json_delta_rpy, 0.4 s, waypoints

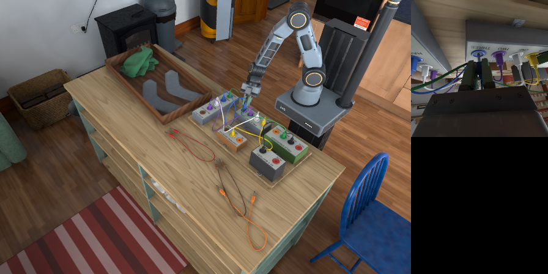R 316 -200 104, 47 17 -86, -36 93 -1, 13. Base. Camera 1293 562 1171, -45 -50 -74, -75 66 1

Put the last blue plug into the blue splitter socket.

{"arm": {"position": {"x": -0.8, "y": 0.7, "z": -25.4}, "rotation": {"roll": 0.6, "pitch": 0.5, "yaw": -0.2}, "grip": 0.00}}
